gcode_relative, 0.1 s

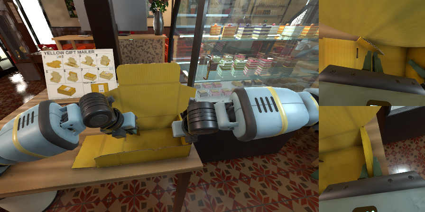R 586 -130 32, 54 3 -84, 5 -100 0, 9. L 605 70 43, 44 -31 -85, -11 -95 28, 5. Base. Camera 243 -8 407, 83 -7 -56, -9 -100 0

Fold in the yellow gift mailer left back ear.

T1 G91 G1 X0.0 Y0.0 Z0.0 A0.0 B0.0 C0.0 S0.0
T2 G91 G1 X0.3 Y0.7 Z1.4 A-0.3 B-0.1 C-0.2 S7.7
